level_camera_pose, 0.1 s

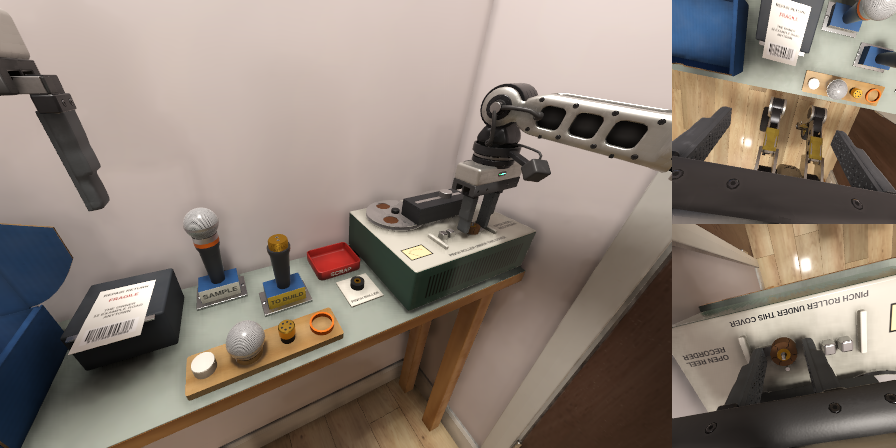R 268 249 437, 1 100 0, -91 1 -41, 41. L -255 84 172, 0 100 0, 92 0 39, 110. Base. Camera 1133, 0 50 87, 100 0 0
R567562359501600500409501459041 L436521293500600500592500539110 B500500500

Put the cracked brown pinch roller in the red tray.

R567564359501600500409501458041
